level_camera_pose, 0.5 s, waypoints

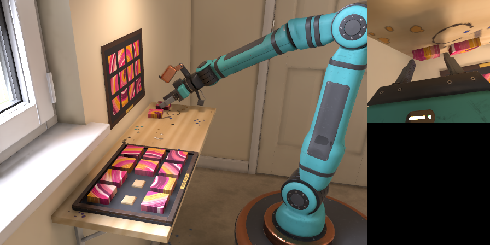R -79 504 1285, -80 59 11, -14 0 -99, 72. Camera 1372, 0 42 91, 100 0 0
R480626571420559511486500401072

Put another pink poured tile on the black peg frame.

R480627571420559511486499401032
